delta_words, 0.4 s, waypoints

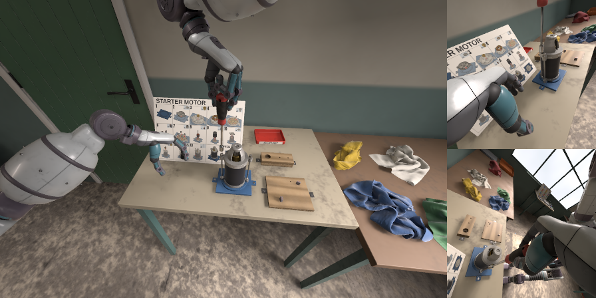R -5 231 443, -7 98 -16, 87 -2 -50, 11, tips 23 37 152, 25 82 155, 9 55 79. L -197 484 432, 23 95 -20, -66 0 -75, 84, tips 22 -6 153, 34 -110 155, 9 -110 154. Base. Camera 610, 0 69 73, 100 0 0

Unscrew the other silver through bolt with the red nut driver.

R left 1 cw 4 close 11t505541482i507458481m500500501 L right 0 tipaway 0 open 1t500500500i500500500m500500500 B500500500
